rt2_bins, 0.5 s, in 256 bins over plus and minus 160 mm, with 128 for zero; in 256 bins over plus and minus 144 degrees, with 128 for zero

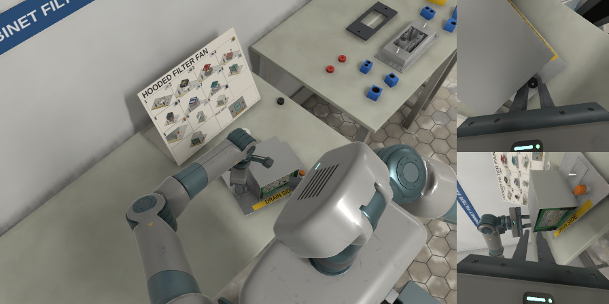R 298 -314 121, 84 51 -19, -26 7 -96, 21. L 444 -233 22, 0 0 -100, -59 81 0, 23. Camera 16 247 1273, 37 -37 -85, -72 -70 -1

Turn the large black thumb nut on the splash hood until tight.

0 128 128 128 128 128 128 213 128 128 128 128 128 179 179
